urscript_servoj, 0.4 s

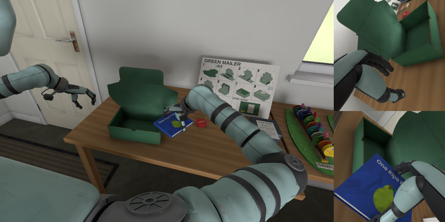R joints 67 65 -44 103 107 -71 11, 561 -170 884, 2 3 -100, 55 84 3, 81, tips 14 -19 98, 18 99 98, 3 99 99. L joints 52 75 -28 113 100 -65 16, 549 232 904, 14 -6 -99, -69 71 -14, 40, tips 13 -13 104, 18 -65 105, 4 -65 105. Torso joints 155. Base. Camera 42 -263 1323, 79 19 -58, 26 -97 3
servoj([1.1755, 1.1412, -0.7594, 1.8031, 1.8698, -1.2449, 0.1861]) # right
rq_move(0) # right
set_thumb([0.014, -0.019, 0.098]) # right
set_index([0.018, 0.099, 0.098]) # right
set_middle([0.003, 0.099, 0.099]) # right
servoj([0.9111, 1.3080, -0.4961, 1.9675, 1.7396, -1.1390, 0.2871]) # left
rq_move(128) # left
set_thumb([0.013, -0.013, 0.104]) # left
set_index([0.018, -0.065, 0.105]) # left
set_middle([0.004, -0.065, 0.105]) # left
set_torso([0.155])
set_base([0.000, 0.000, 0.0000])

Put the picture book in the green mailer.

servoj([1.3108, 0.8677, -0.8204, 1.5577, 1.9791, -1.3609, -0.0651]) # right
set_thumb([0.013, 0.005, 0.105]) # right
set_index([0.017, 0.077, 0.104]) # right
set_middle([0.004, 0.089, 0.101]) # right
servoj([0.9096, 1.3089, -0.4949, 1.9681, 1.7405, -1.1377, 0.2859]) # left
set_index([0.018, -0.066, 0.105]) # left
set_base([0.000, 0.000, 0.0001])
